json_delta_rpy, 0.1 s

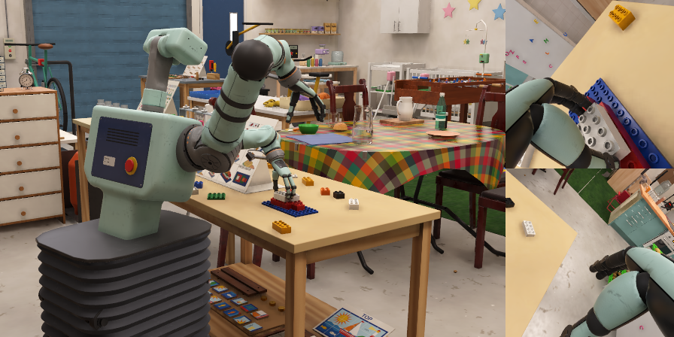R 372 -312 341, 0 0 -100, 91 -42 0, 81, tips 13 -10 103, 18 89 104, 3 90 105. L 558 -92 50, 3 -2 -100, 24 97 -1, 58, tips 12 -4 104, 18 -74 105, 4 -75 105. Base. Camera -1006 -1323 563, 74 64 -21, 66 -75 0

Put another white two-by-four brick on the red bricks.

{"left": {"position": {"x": 0.4, "y": -0.2, "z": -1.1}, "grip": 0.54}}
